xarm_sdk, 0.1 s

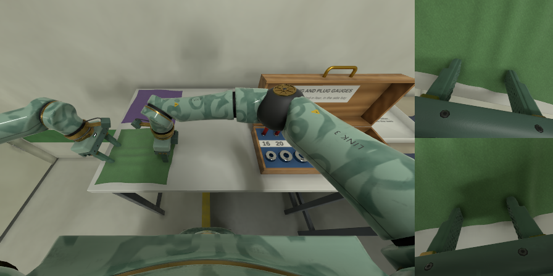R 416 157 15, -1 15 -99, 100 4 0, 61. L 413 361 15, 1 -22 -97, -100 -3 0, 61. Base. Head 0 54. Camera 147 0 480, 58 0 -81, 0 -100 0
right.set_servo_cartesian([416.3, 156.9, 14.8, -179.8, -8.4, 92.1])
right.set_gripper_position(473)
left.set_servo_cartesian([413.1, 361.4, 15.3, -179.9, -13.0, -88.6])
left.set_gripper_position(473)
base.move(0.0, 0.0, 0.0)
head.move(0.1, 54.4)

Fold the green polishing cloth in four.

right.set_servo_cartesian([416.7, 157.2, 12.4, -179.7, -8.4, 92.1])
right.set_gripper_position(513)
left.set_servo_cartesian([412.5, 361.6, 13.3, -180.1, -12.9, -88.5])
left.set_gripper_position(517)
base.move(0.0, 0.1, 0.0)
